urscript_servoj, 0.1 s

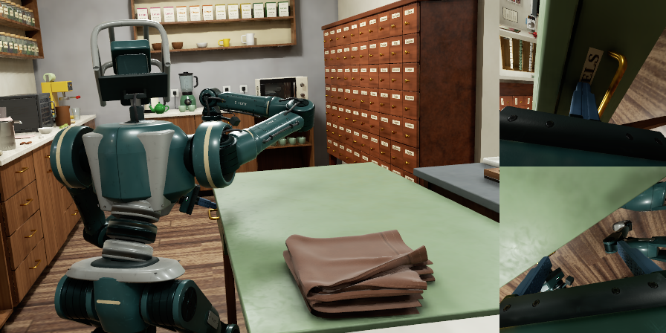R joints 107 38 -79 122 -67 100 -3, 329 -113 945, 0 0 -100, -100 0 0, 109. L joints 23 6 -21 90 63 -62 -137, 529 -27 738, 34 -86 -39, -20 34 -92, 0. Torso joints 239. Base. Camera -1273 -661 1238, 95 26 -18, 25 -97 -6
servoj([1.8618, 0.6684, -1.3826, 2.1237, -1.1760, 1.7532, -0.0589]) # right
rq_move(2) # right
servoj([0.4024, 0.1092, -0.3664, 1.5755, 1.1030, -1.0765, -2.3849]) # left
rq_move(255) # left
set_torso([0.239])
set_base([0.000, 0.000, 0.0000])

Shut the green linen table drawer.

servoj([0.3919, 0.1253, -0.3583, 1.5993, 1.1114, -1.0840, -2.3788]) # left
set_base([0.000, 0.000, -0.0002])
